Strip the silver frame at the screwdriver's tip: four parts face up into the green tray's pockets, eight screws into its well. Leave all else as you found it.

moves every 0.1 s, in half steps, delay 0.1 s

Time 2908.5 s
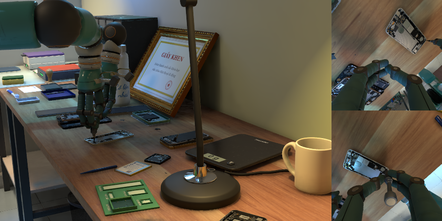C514 R449583543500600500464500407004t500489645i512510646m488511645e448513469 L450583581481595477467471410000t500504644i512496646m488496646e388524608

hold
hold
hold
hold
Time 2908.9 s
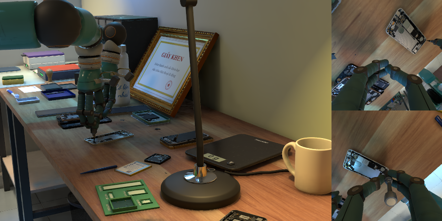C514 R449583543500600500464500407004t500489645i512510646m488511645e448513469 L450583581481595477467471410000t500504644i512496646m488496646e388524608

hold
hold
hold
hold
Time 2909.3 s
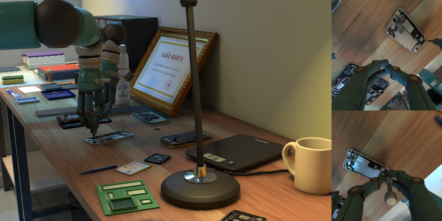C514 R449583543500600500464500407004t500489645i512510646m488511645e448513469 L450583581481595477467471410000t500504644i512496646m488496646e388524608

R500500500
R500496500
R500488500
R500480500500508500500
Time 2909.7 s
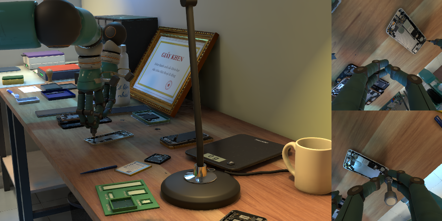C514 R449582543500600500464500407004t500489645i512510646m488511645e448512469 L450583581480595477467471410000t500504644i512496646m488496646e388524608

R500484500500542500500
R502494500500580500500e500492498
R502500498500600500500
R500500498500604500500
